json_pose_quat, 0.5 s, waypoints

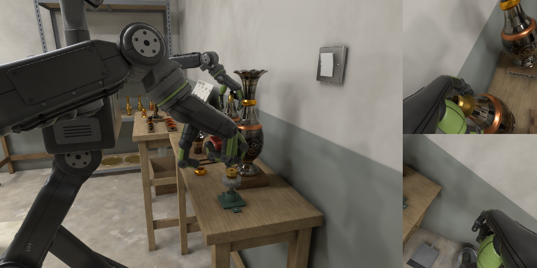R 285 -410 241, 0 0 -100, 99 -16 0, 26, tips 17 18 106, 16 76 108, 6 44 74, -10 40 66, -21 39 59. L 543 213 221, 0 1 -100, -79 62 1, 60, tips 15 -9 124, 24 -84 125, 7 -84 125, -10 -40 62, -22 -40 55. Base. Camera 178 -793 429, 22 93 -30, 97 -23 -2
{"right": {"position": [0.285, -0.410, 0.241], "rotation": [0.000, -0.763, -0.646, -0.002], "gripper": 0.026, "thumb": [0.017, 0.018, 0.106], "index": [0.016, 0.076, 0.108], "middle": [0.006, 0.044, 0.074], "ring": [-0.010, 0.040, 0.066], "little": [-0.021, 0.039, 0.059]}, "left": {"position": [0.543, 0.213, 0.221], "rotation": [0.000, 0.438, -0.899, -0.004], "gripper": 0.060, "thumb": [0.015, -0.009, 0.124], "index": [0.024, -0.084, 0.125], "middle": [0.007, -0.084, 0.125], "ring": [-0.010, -0.040, 0.062], "little": [-0.022, -0.040, 0.055]}, "base": [0.000, 0.000, 0.000]}

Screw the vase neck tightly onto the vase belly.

{"right": {"thumb": [0.016, 0.018, 0.106]}, "left": {"position": [0.543, 0.212, 0.221], "rotation": [0.003, 0.805, -0.593, -0.004], "gripper": 0.059, "thumb": [0.015, -0.010, 0.124], "middle": [0.006, -0.084, 0.125], "ring": [-0.010, -0.040, 0.066], "little": [-0.021, -0.039, 0.059]}}
